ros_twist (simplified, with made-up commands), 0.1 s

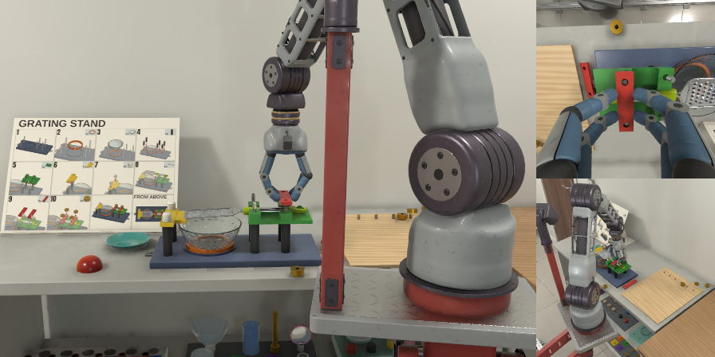R 595 308 977, 0 0 -100, -20 98 0, 20, tips 19 -18 146, 18 18 146, -18 18 146, -18 -18 146. Base. Camera -589 170 1281, 96 14 -22, 15 -99 0

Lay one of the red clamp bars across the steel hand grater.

twist: {linear: {x: 0.000, y: 0.000, z: 0.000}, angular: {x: 0.00, y: 0.00, z: 0.00}}
gripper: {position: 0.006}
thumb: {thumb_x: 0.000, thumb_y: 0.000, thumb_z: 0.000}
index: {index_x: 0.000, index_y: 0.000, index_z: 0.000}
middle: {middle_x: 0.000, middle_y: 0.000, middle_z: 0.000}
ring: {ring_x: 0.000, ring_y: 0.000, ring_z: 0.000}
cmd_vel: {linear: {x: 0.000, y: 0.000}, angular: {z: 0.00}}
